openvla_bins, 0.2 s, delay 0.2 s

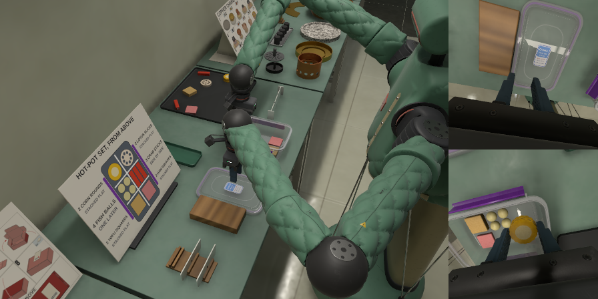R 61 -100 1505, 1 74 67, -93 -25 28, 48. L 38 81 1259, 1 74 67, 39 -62 68, 31. Base. Camera 1863, 0 -74 -67

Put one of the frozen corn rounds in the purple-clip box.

128 144 143 128 128 128 97 128 128 128 128 128 128 72 128 128 128
